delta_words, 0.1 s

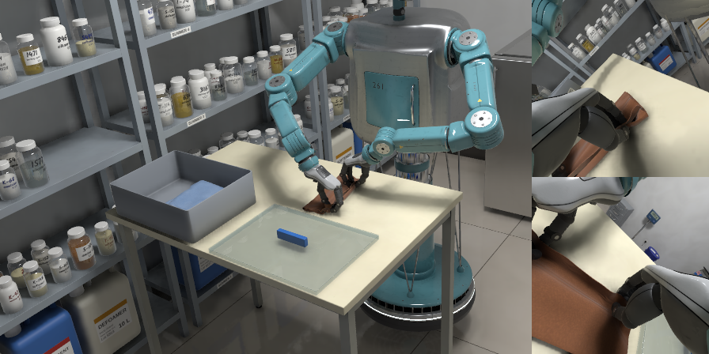R 88 940 1669, -3 100 3, 76 5 -65, 2, tips 17 43 119, 21 58 122, 4 63 123. L 183 940 1794, -9 99 8, 76 11 -64, 1, tips 16 -43 120, 20 -58 123, 4 -61 123. Base. Camera 953, -5 44 90, 99 12 0

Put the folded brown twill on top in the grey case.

R left 2 away 2 tipleft 1 close 2t501510496i500492497m500495499 L left 1 away 1 tipleft 1 close 1t501489496i500508497m500506499 B500500500
